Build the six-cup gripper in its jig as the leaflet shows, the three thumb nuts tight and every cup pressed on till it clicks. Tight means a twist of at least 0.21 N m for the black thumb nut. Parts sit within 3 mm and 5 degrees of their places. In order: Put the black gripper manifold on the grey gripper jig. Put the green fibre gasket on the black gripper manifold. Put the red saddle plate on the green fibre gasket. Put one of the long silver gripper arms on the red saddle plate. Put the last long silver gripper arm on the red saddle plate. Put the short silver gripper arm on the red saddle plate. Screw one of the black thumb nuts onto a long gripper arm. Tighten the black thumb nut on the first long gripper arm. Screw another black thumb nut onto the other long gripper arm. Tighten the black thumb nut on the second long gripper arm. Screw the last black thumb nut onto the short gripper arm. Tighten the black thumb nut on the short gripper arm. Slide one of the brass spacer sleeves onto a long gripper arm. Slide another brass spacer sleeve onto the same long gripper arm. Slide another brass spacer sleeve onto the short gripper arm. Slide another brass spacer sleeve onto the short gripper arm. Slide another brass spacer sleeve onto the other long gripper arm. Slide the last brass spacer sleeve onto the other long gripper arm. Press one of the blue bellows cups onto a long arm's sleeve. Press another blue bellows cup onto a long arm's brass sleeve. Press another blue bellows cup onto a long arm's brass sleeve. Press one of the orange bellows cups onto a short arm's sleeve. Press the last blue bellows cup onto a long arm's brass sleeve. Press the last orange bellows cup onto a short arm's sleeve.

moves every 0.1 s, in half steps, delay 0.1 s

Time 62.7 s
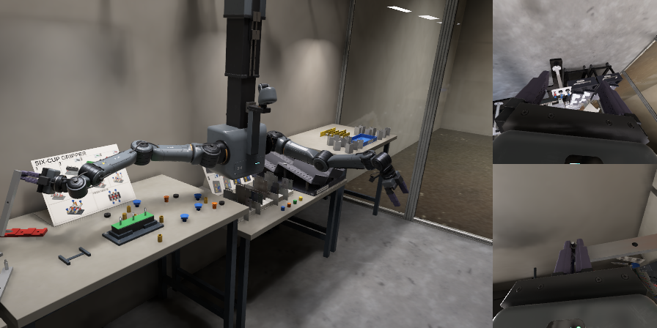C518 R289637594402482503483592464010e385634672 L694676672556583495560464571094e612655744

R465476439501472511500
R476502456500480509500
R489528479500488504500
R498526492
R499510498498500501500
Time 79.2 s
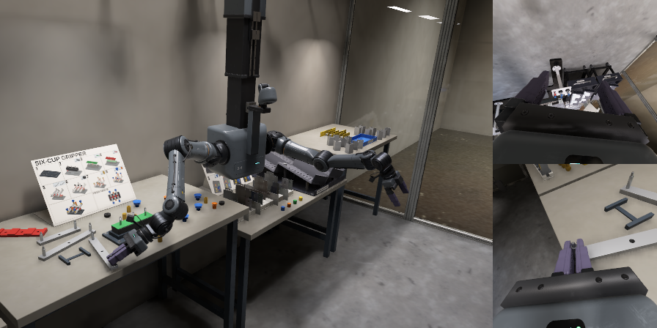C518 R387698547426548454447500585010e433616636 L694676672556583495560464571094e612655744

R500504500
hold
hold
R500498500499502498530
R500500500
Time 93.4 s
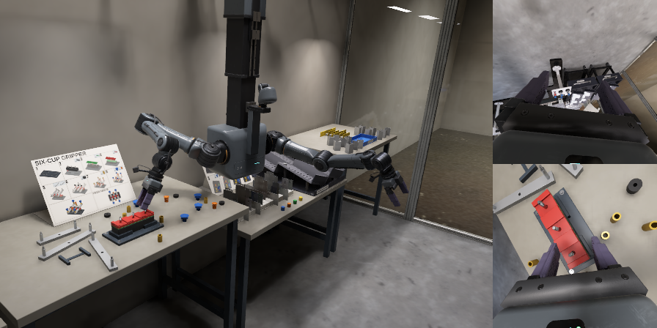C518 R394683632464587467455514588062e382609715 L694676672556583495560464571094e612655744

R494498510504534487500e515470486
R494498510505534488500e512476483
R495498507505532488500e514474484
R493500508504532489500e520468486
R492500511504534491500e520468486
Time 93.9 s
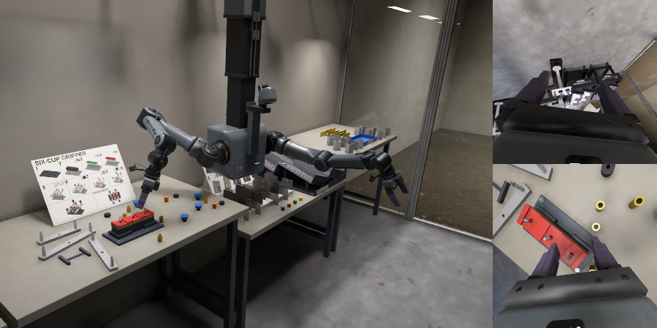C518 R392683634467593482487514598062e386602711 L694676672556583495560464571094e612655744

R492500511504534491500e518474482
R493502508505534493500e513482478
R491504509506534495500e515480477
R491506509506534495500e519476475
R492506511506536495500e516482474
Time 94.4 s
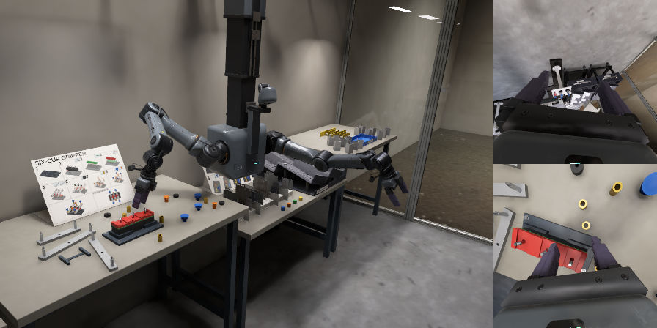C518 R390683637471596497521509597062e391595706 L694676672556583495560464571094e612655744

R492510511507534496500e516486474
R488514513508534498500e519484471
R487520513506534499500e513492471
R487528513507532501500e510494470
R485540514505524502500e508496471
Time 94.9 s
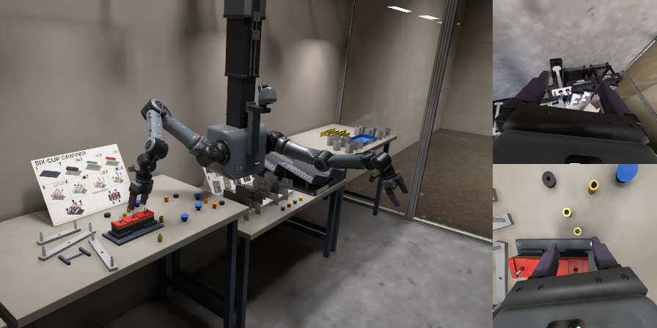C518 R387687640475596513552502585062e395591699 L694676672556583495560464571094e612655744

R487544513503514501500e499506480
R493528508502506499500
hold
R499500498
hold
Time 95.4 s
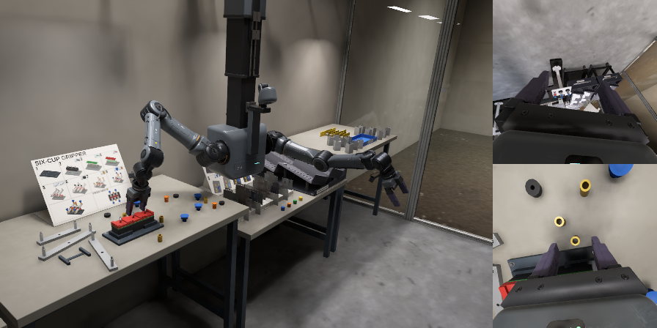C518 R384695643477596519562499578062e396591694 L694676672556583495560464571094e612655744

R500502500
R497512504
R496524506498500501500
R494528505
R494528505
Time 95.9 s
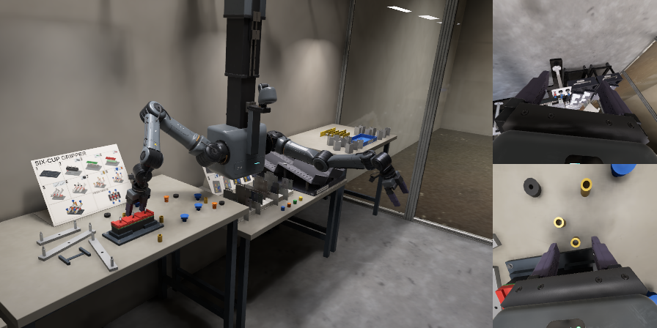C518 R384697643477596518562500578062e395592694 L694676672556583495560464571094e612655744

R496522504
R497516504
R498508501
hold
hold
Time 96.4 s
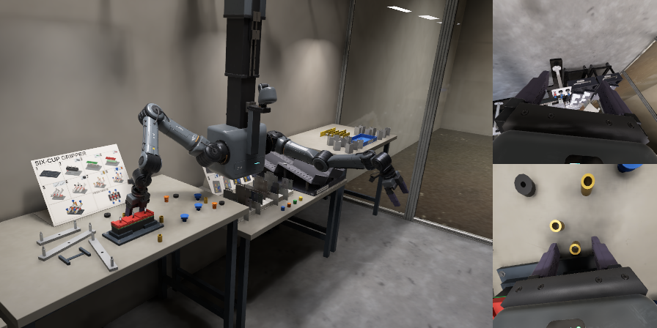C518 R383703644477596518562500578062e393595693 L694676672556583495560464571094e612655744

R500500500500500500460
R500500500500500500460
R500500500500500500460
hold
R500500500500500500460
R500500500500500500462
hold
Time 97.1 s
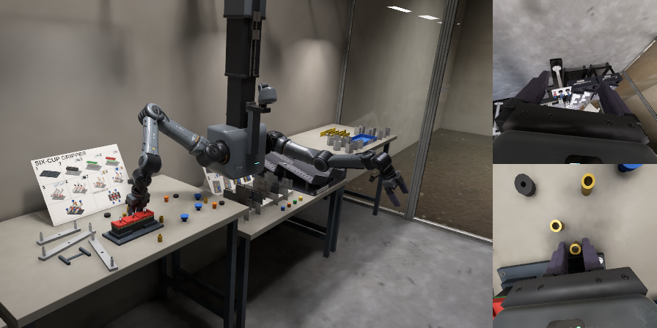C518 R383703644477596518562500578022e393595693 L694676672556583495560464571094e612655744

hold
hold
hold
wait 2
R517478507500510500500
R537458515500520500500
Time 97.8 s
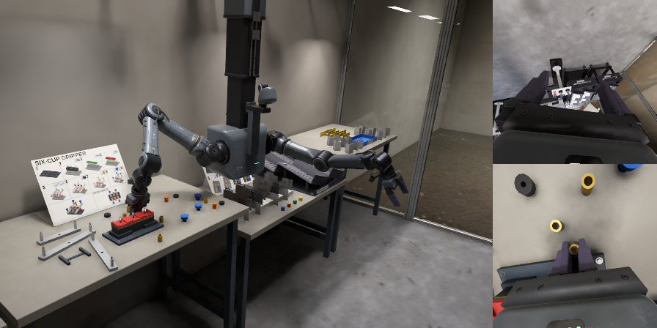C518 R383702644477596518563500578018e393595693 L694676672556583495560464571094e612655744

R547464523499528498500
R553478530499534498500
R553484534500536500500
R554488536502536499500
R553502534502534499500
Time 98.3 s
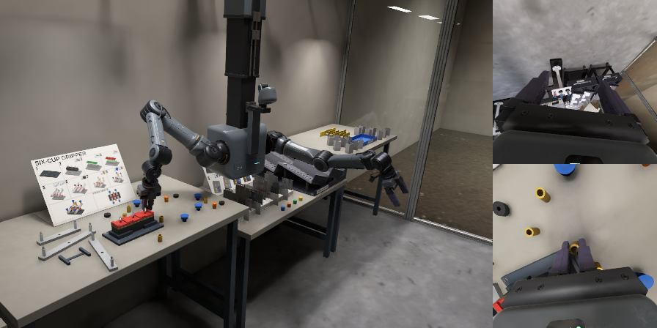C518 R397694652483596523583501556018e394592699 L694676672556583495560464571094e612655744

R547516532502532499500
R534534523502524499500
R517544512500512500500
R506532504500504500500
R503514501
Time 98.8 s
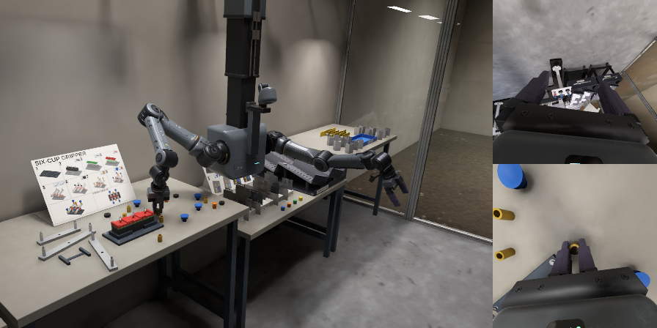C518 R406702658489596527593501537018e391596699 L694676672556583495560464571094e612655744

R500504500
hold
hold
R500500500500500500518
hold
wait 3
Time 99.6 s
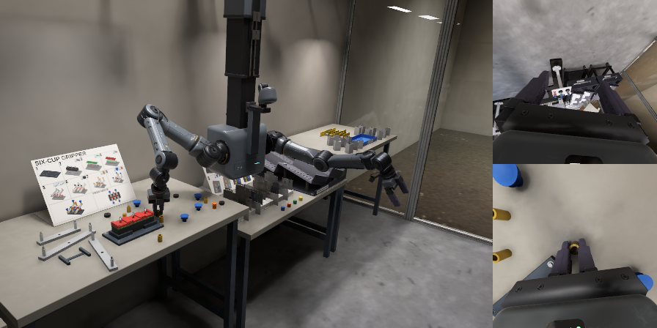C518 R406703658489596527593500537021e391597698 L694676672556583495560464571094e612655744

hold
hold
hold
R504466489500500500512
R508432480e530460510
R508414471e545442509
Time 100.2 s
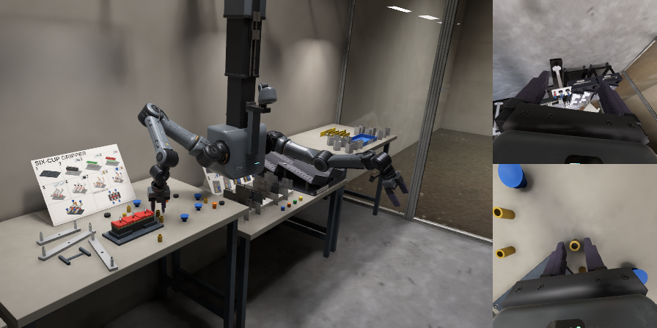C518 R407697657489596527593501537036e391596698 L694676672556583495560464571094e612655744

R506408463e538454504
R501412448499498498500
R493426432496496496500
R483448417496494496500e539474458
R473470406493492495500e545478442
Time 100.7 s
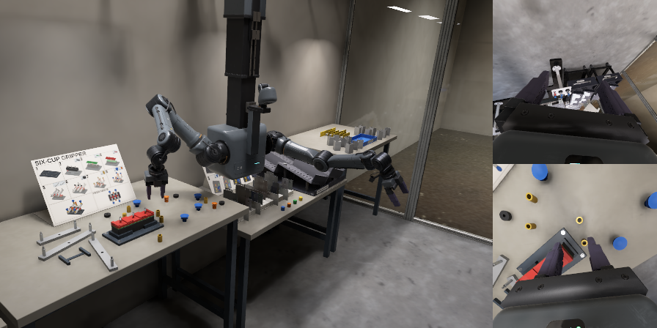C518 R407675643490596525592500538048e401584697 L694676672556583495560464571094e612655744

R468490400493492495500e530496436
R463506400491492496500e514514430
R460520402491490496500e508526431
R457528405491490496500e506534432
R458534407491490496500e505540433
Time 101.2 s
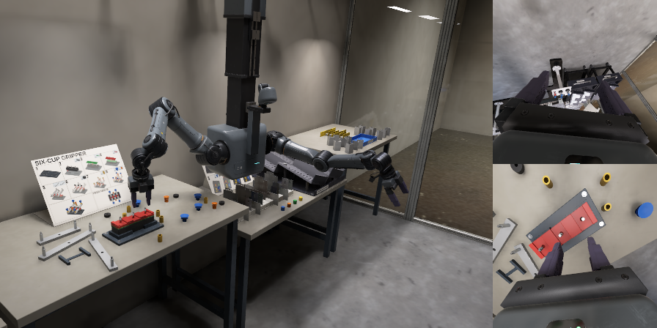C518 R397675616493598518589498546048e409584678 L694676672556583495560464571094e612655744

R460536406489490496500e506542432
R460536406489490496500e511548432
R458538407489492496500e516556429
R458538407489492496500
R460536406489490496500
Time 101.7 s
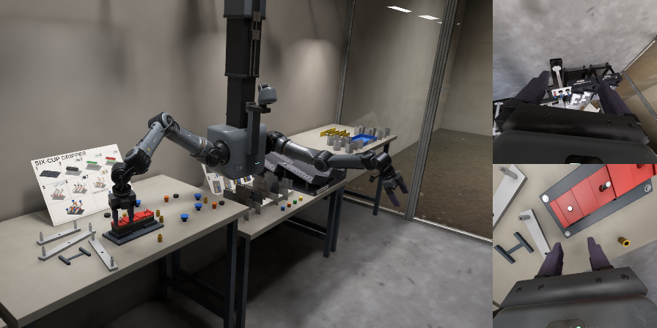C518 R386684590497600509584498554048e413597658 L694676672556583495560464571094e612655744

R461536408489490496500
R461538412489492496500e524582441
R468540431492494497500e513576458
R477538453493496499500
R486526476496498500500
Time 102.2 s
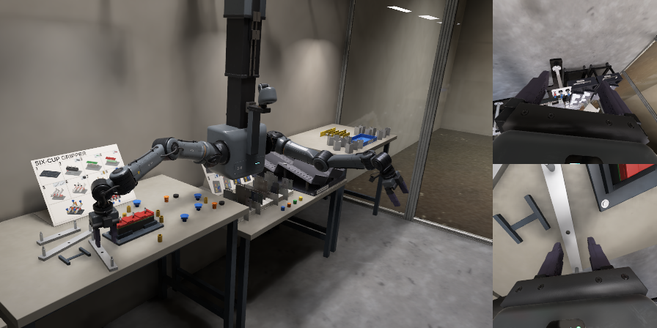C518 R377694568500600502580499560048e420619640 L694676672556583495560464571094e612655744

hold
hold
hold
R499512498
R499524498498500501500
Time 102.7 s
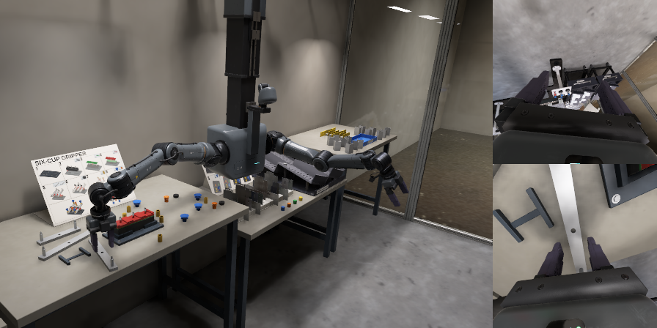C518 R376696566500600500579500561048e420623639 L694676672556583495560464571094e612655744

R500532500
R500530500
R498524501
R500516500
hold
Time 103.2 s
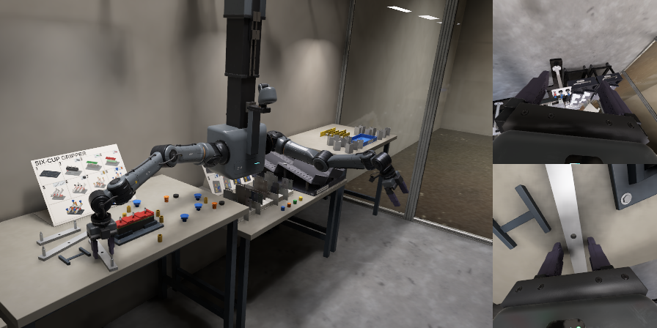C518 R376704566500600500579500561048e419626639 L694676672556583495560464571094e612655744

hold
hold
R499500498500502500460
R499500498500502500460
R500500500500500500460
hold
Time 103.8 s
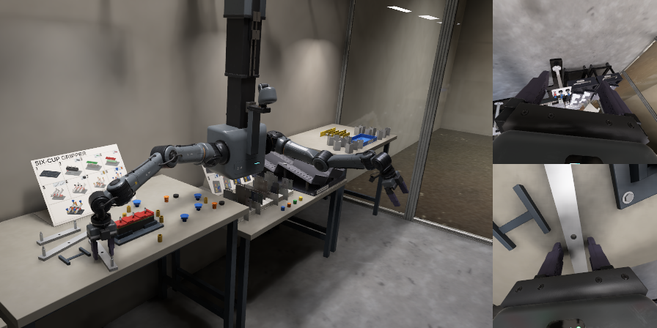C518 R375704566500600500580501560048e419627639 L694676672556583495560464571094e612655744

hold
hold
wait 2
R500500500500500500460
R500500500500500500469
hold
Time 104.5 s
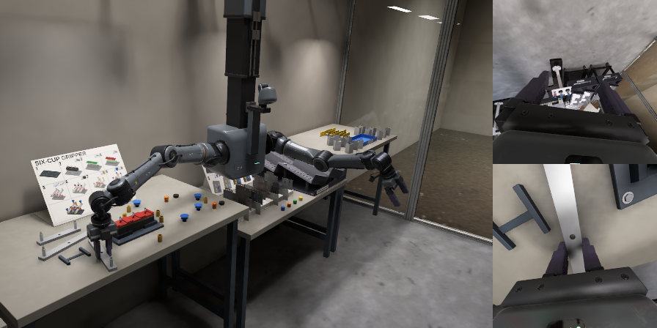C518 R376704566500600500580501561030e419626639 L694676672556583495560464571094e612655744

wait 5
R501466506
R504432513499498498500
R514414524501496497500
R522414545504494498500
R529424568505492497500
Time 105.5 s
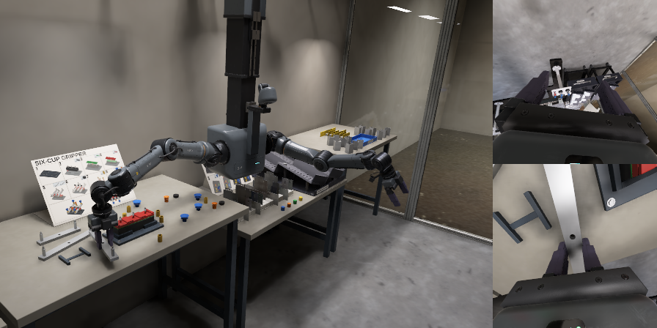C518 R377693569501600499579500562030e419618642 L694676672556583495560464571094e612655744

R535442583507492496500
R537458591507490496500
R540466594507488496500e473428585
R542474598506488495500e476438586
R544480597506490495500e478450585
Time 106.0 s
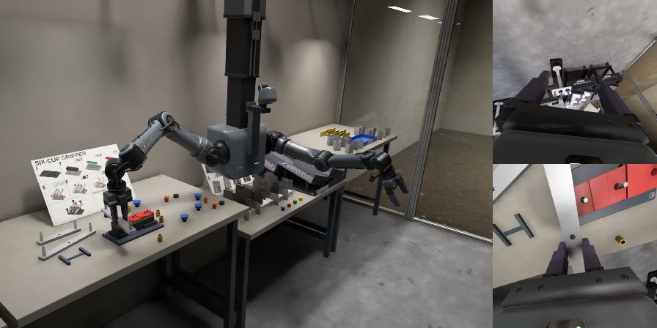C518 R388678594504600504572494569030e411591667 L694676672556583495560464571094e612655744

R544482597506490495500e477462583
R544482597506488495500e469478582
R541490596506488495500e468490579
R539498588506490495500e463504570
R528518564504494496500e462518546
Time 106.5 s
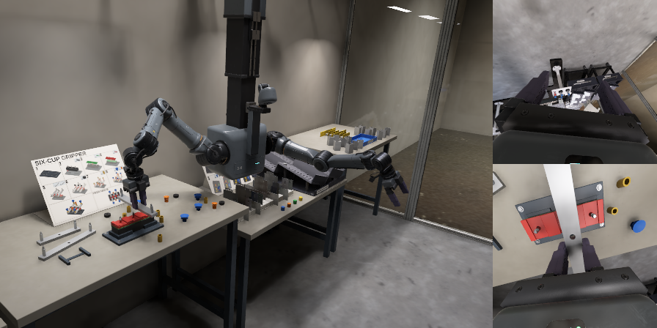C518 R399675617507599509565488575030e404586685 L694676672556583495560464571094e612655744

R516534537504496498500
R508526516
R504508503502498499500
hold
R499498498500500500500
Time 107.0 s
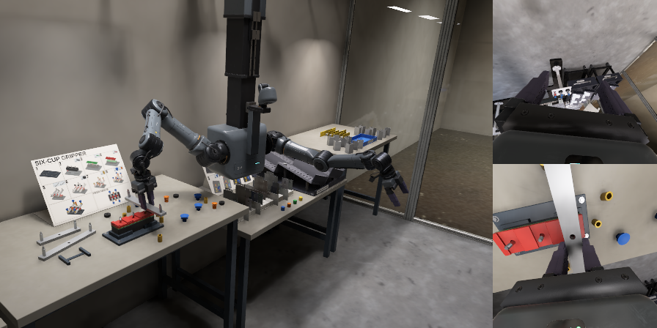C518 R403680627509599512561484577030e398590692 L694676672556583495560464571094e612655744

hold
R500502500
R501506502
R501510502
R498510501
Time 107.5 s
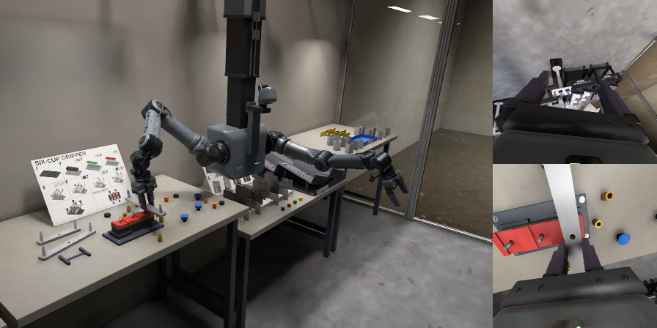C518 R403681627509599512562485577030e397590692 L694676672556583495560464571094e612655744

R498506501
hold
hold
hold
R499504498
R499512498
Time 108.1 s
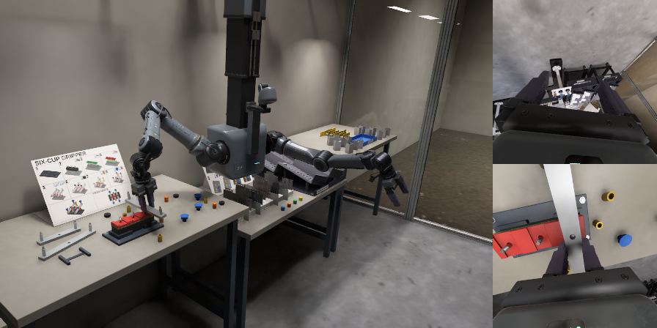C518 R403683627509599512562485577030e396591692 L694676672556583495560464571094e612655744

R499512498
R498510496499498503500
R499506498489498510500
R499508498480500514500e478514538
R499506498487500509500
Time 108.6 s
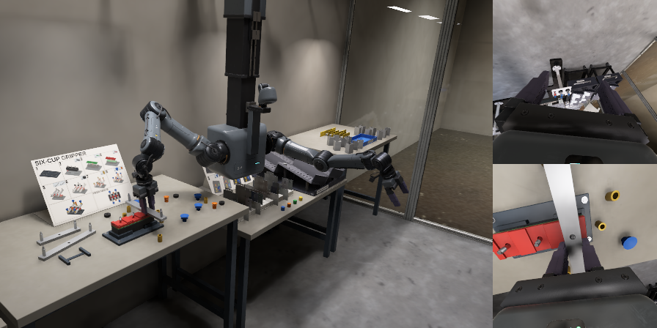C518 R403686627505600507562491578030e396592693 L694676672556583495560464571094e612655744

hold
hold
hold
R501502502
R499504503502500499500
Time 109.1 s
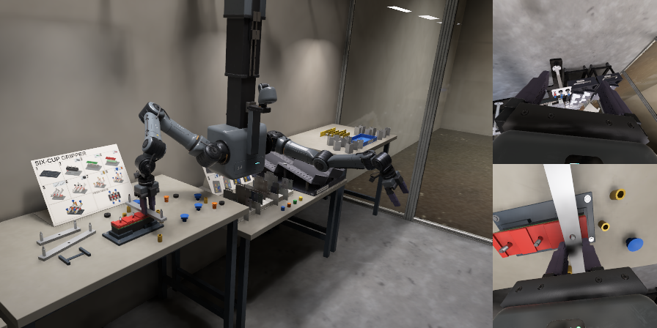C518 R403686627502600504562495578030e393594696 L694676672556583495560464571094e612655744

R497504499
R496502496501500502500
R496502497494500505500
R498500496488500508500
R499502498
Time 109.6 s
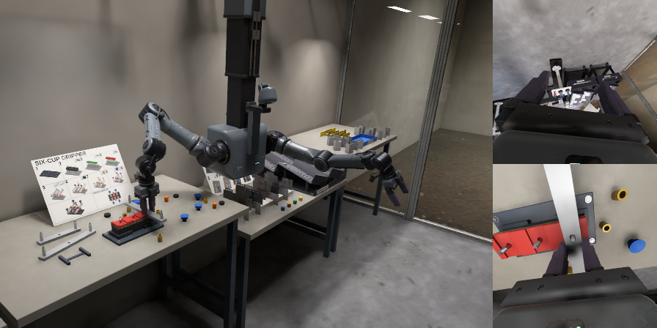C518 R403688627501600502562498578030e393594696 L695676672556583495560464571094e612655744

R500504500
R500504500
hold
hold
R500502500501498502500e495508498
Re493512499
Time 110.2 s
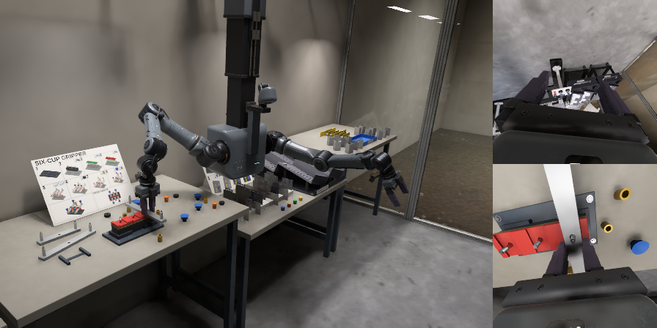C518 R403688627499600500562501578030e392594698 L694676672556583495560464571094e612655744

R500502500500498500500
hold
hold
R500498500
hold
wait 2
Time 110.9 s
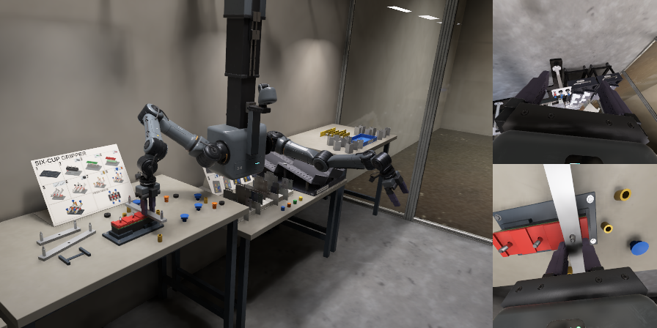C518 R403688627499600500561501579030e391596698 L694676672556583495560464571094e612655744

R500500500500502500514
hold
hold
hold
hold
hold
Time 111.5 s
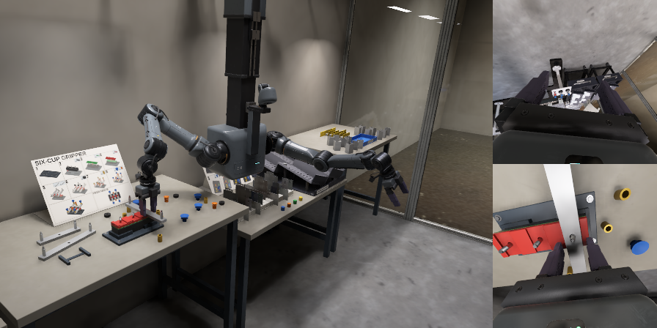C518 R403688627499600500562501578044e391596698 L694676672556583495560464571094e612655744

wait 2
R491468496500504500500
R479440488500510500500
R460442478500522500500
R450460471500530500500
R466480481500520500500
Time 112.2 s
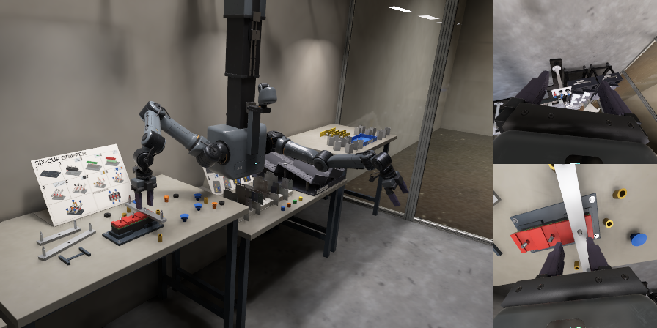C518 R397678624499600500571501570044e394592697 L694676672556583495560464571094e612655744

R488496495
hold
hold
R472498485500516500504
R445498470500532500500
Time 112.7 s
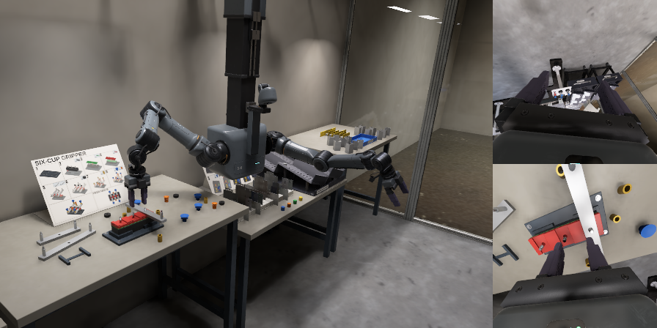C518 R394676622499600500575501566044e395592696 L694676672556583495560464571094e612655744

R437502464500538500500
R437506464498538501500
R437508467498538501500e513504458
R437508467500536500500e517502454
R438508466500536500500e510516448
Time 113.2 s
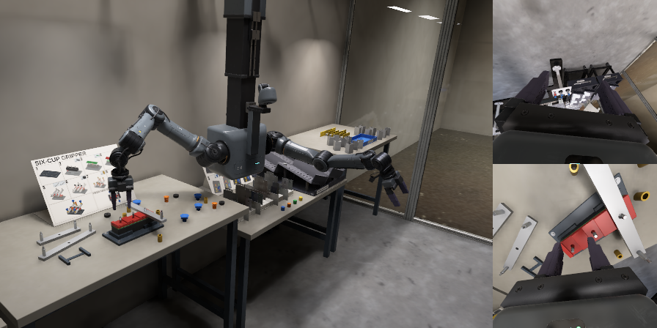C518 R377677613500600500593500537048e396595686 L694676672556583495560464571094e612655744

R437510464498538501500e507526447
R436510465498538501500e516524443
R437508467500536500500e520528437
R438508466500536500500e521540429
R439510463498536501500
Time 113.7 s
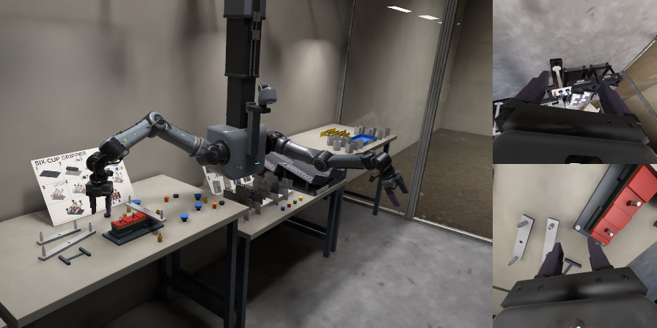C518 R358680603500600500600500498048e401603665 L694676672556583495560464571094e612655744

R437512464499538503500
R437518464500538500500
R441536467498534501500
R446554473498530501500
R462564483498520501500
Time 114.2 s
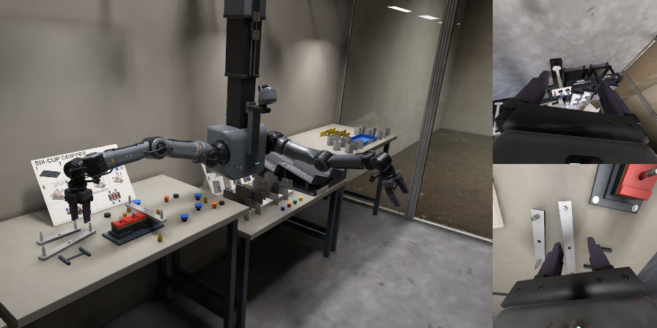C518 R343685594500600500594500467048e406624649 L694676671556583495560464571094e612655744

R482560491498510501500
R494536492498504501500
hold
hold
hold
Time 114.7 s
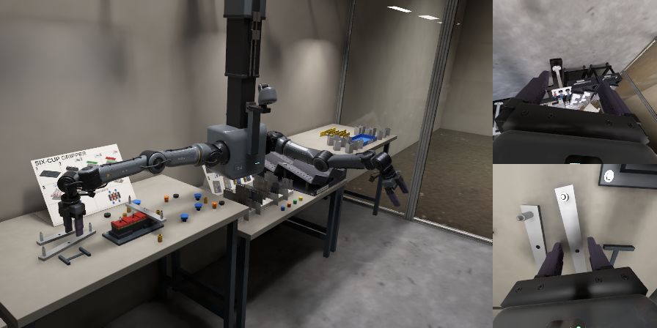C518 R338696592500600500591500458048e403636648 L694676672556583495560464571094e612655744

R500512500
R500524500
R500530500
R500530500
R500524500
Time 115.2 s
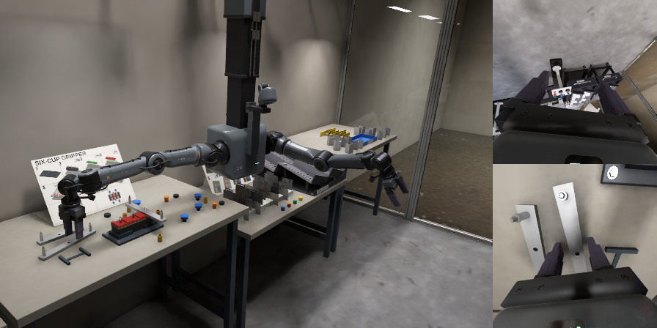C518 R338700592500600500591500458048e403637648 L694676672556583495560464571094e612655744

R500516500
hold
hold
hold
R500500500500500500460
R500500500500500500460
